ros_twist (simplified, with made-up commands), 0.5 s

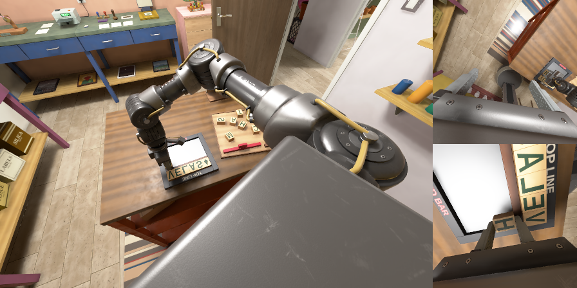R 497 -138 897, 0 0 -100, -94 35 0, 43. L 584 237 1314, 1 0 -100, 0 -100 0, 110. Base. Head -43 53. Camera 88 -51 1489, 45 -41 -79, -68 -73 -1

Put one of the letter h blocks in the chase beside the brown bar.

right_twist: {linear: {x: 0.000, y: -0.002, z: 0.000}, angular: {x: 0.00, y: -0.01, z: 0.00}}
right_gripper: {position: 0.058}
left_twist: {linear: {x: 0.000, y: 0.000, z: 0.000}, angular: {x: 0.00, y: 0.00, z: 0.00}}
left_gripper: {position: 0.110}
cmd_vel: {linear: {x: 0.000, y: 0.000}, angular: {z: 0.000}}
head: {pan: 0.00, tilt: 0.00}
